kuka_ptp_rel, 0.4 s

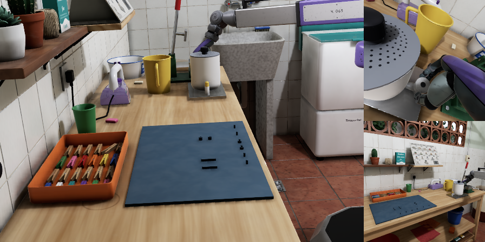R joints 67 85 254 26 -69 -32, 436 -664 77, 0 31 -95, 80 -57 -18, 34, tips 14 22 122, 24 70 123, 6 72 123, -8 29 71, -17 31 61. Torso joints 687. Base. Camera 1528 1010 513, -47 -82 -32, -86 51 -6

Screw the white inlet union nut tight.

PTP_REL {A1 -0.05, A2 0.17, A3 34.5, A4 2.33, A5 -9.70, A6 -16.80}
GRIP(31.0)
SET_thumb({thumb_x 1.3, thumb_y 0.3, thumb_z 0.1})
SET_index({index_x 0.0, index_y -3.7, index_z 0.0})
SET_middle({middle_x 1.0, middle_y 1.5, middle_z 0.1})
SET_ring({ring_x -1.0, ring_y 2.7, ring_z 7.6})
SET_little({little_x -1.5, little_y 1.6, little_z 10.5})
